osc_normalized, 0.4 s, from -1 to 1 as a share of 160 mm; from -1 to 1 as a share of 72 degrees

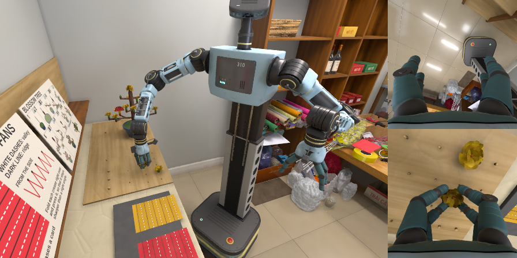R 443 -305 74, 1 0 -100, 23 97 0, 15, tips 20 -14 131, 19 17 131, -19 17 131, -19 -16 130. L 260 398 286, 0 0 -100, 0 -100 0, 112, tips 19 66 131, 19 -66 131, -19 -66 131, -19 66 131. Base. Camera 928 460 751, -67 -57 -47, -65 76 2

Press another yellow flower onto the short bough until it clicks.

[-0.083, -0.491, 0.345, -0.004, 0.002, -0.035, 1.00, 0.000, 0.000, 0.000, 0.000, 0.000, 0.000, 0.000, 0.000, 0.000, 0.000, 0.000, 0.000, -0.002, -0.003, 0.002, 0.000, 0.000, 0.000, -1.00, 0.000, 0.000, 0.000, 0.000, 0.000, 0.000, 0.000, 0.000, 0.000, 0.000, 0.000, 0.000, 0.000, 0.000, 0.000]
